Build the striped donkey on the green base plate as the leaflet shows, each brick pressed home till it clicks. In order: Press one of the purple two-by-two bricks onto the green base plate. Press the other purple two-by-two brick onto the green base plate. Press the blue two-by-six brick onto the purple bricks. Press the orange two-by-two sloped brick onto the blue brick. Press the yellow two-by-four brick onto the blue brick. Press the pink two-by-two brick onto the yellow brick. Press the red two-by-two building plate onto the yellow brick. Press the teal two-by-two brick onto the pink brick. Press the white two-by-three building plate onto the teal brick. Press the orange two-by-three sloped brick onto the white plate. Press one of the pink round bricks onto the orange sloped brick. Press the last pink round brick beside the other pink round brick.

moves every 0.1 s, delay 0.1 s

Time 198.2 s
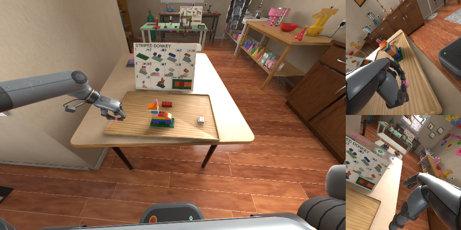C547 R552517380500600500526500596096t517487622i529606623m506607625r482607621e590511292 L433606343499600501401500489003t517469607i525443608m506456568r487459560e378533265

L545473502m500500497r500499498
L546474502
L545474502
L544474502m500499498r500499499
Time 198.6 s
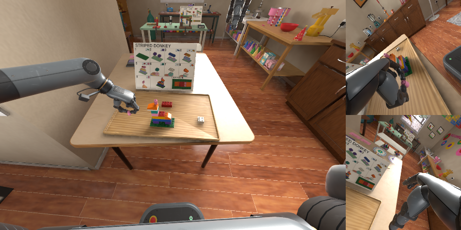C547 R552517380500600500527500596096t517487622i529606623m506607625r482607621e590511292 L450596344499600500401499489003t517469607i525443608m506456565r487459558e381530269

L544475501e514490518
L543476501e515490518
L538480502e515492517
L532485503e515494516
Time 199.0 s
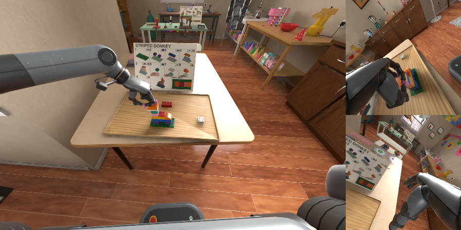C547 R552517380500600500526500596096t517487622i529606623m506607625r482607621e590511292 L470584345499600500401499489003t517469607i525443608m506455563r487458557e388526279

L524492504e512497513
L516500505e510499511
L509505505
L504508504
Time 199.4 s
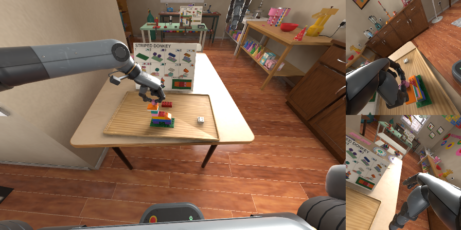C547 R552517380500600500526500596096t517487622i529606623m506607625r482607621e590511292 L478583347499600500401499489003t517469607i525443608m506455563r487458557e392525283

L500506502
hold
L500500500
hold
hold
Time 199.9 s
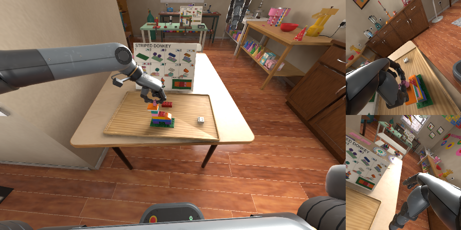C547 R552517380500600500526500596096t517487622i529606623m506607625r482607621e590511292 L478585348500600501401500489003t517469607i525443608m506455563r487458557e393526284

L500501502499500498500
L500502503
L500502502499500498500
L501502500
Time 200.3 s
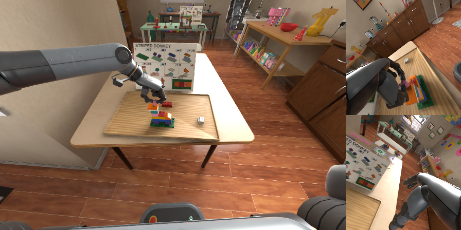C547 R552517380500600500526500596096t517487622i529606623m506607625r482607621e590511292 L479586349502600499401502489003t517469607i525443608m506455563r487458557e393527285

hold
L500502500
L500503500
L500504500
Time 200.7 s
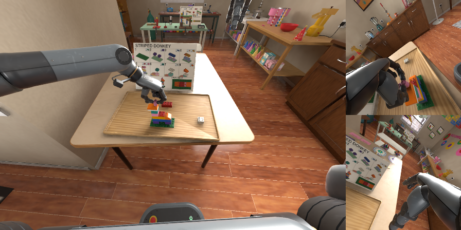C547 R552517380500600500526500596096t517487622i529606623m506607625r482607621e590511292 L479586349502600499401502489003t517469607i525443608m506455563r487458557e393527285

hold
hold
hold
L500503500
L500504500
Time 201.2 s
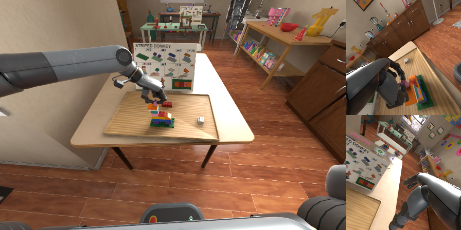C547 R552517380500600500526500596096t517487622i529606623m506607625r482607621e590511292 L479587349502600499401502489003t517469606i525443608m506455563r487458557e393527285

hold
hold
L499501500500500499500
L499499500
